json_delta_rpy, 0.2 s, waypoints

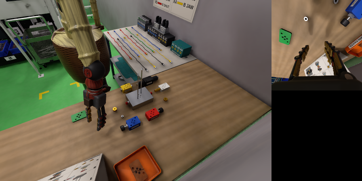R 584 -261 92, 11 -33 -94, 96 28 1, 63. Base. Camera 937 -314 650, -48 46 -74, 69 72 0

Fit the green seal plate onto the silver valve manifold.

{"arm": {"position": {"x": -44.8, "y": -2.7, "z": -17.5}, "rotation": {"roll": -0.2, "pitch": 0.5, "yaw": -10.0}}}
